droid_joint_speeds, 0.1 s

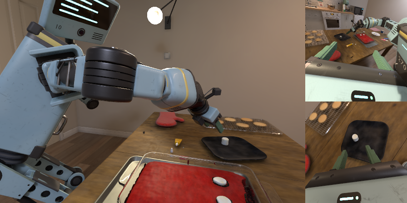R joints -45 101 65 102 -112 36 36, 603 -478 110, 71 5 -70, 0 -100 -7, 56. L joints 68 28 -6 133 -84 75 -15, 413 92 318, 15 -97 -18, -99 -14 -5, 110. Torso joints 338. Camera 80 -885 331, 49 85 -19, 87 -50 1

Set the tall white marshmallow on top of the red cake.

[-0.13, 0.77, -0.12, -0.96, 0.68, 0.00, -0.49, 0.49, 0.00, 0.00, 0.00, 0.01, 0.00, 0.00, 0.01, 0.00, 0.000]
